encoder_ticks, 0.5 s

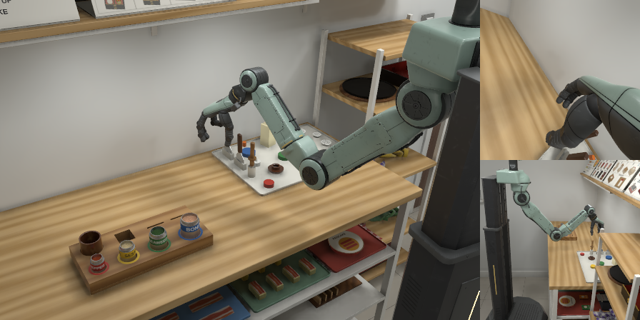R joints -21 35 96 11 -96 -14, 676 287 162, 0 1 -100, 78 63 1, 68, tips 19 12 149, 31 100 150, 8 100 150, -13 49 80. Torso joints 638. Base. Camera -670 796 928, 79 -35 -51, -40 -92 2
1813,2450,3143,2176,961,1894,68,19,12,149,31,100,150,8,100,150,-13,49,80,638,0,0,2048

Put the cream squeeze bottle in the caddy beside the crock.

1939,2488,3085,2207,970,1843,68,19,12,149,31,100,150,8,99,150,-13,49,80,638,0,0,2048
